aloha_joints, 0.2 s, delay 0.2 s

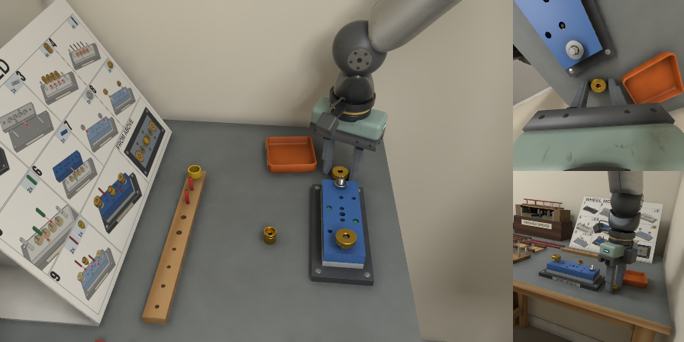R joints 63 48 36 103 -41 42 -72, 458 -307 16, 0 0 -100, 93 -38 0, 37. Torso joints 557. Base. Camera 546 321 532, 7 -76 -64, -100 -9 0
[1.104, 0.843, 0.634, 1.806, -0.718, 0.735, -1.262, 0.33, 0.557, 0.000, 0.000, 0.000]

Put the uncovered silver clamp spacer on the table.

[1.075, 0.716, 0.618, 1.827, -0.573, 0.780, -0.923, 0.27, 0.556, 0.000, 0.000, 0.000]
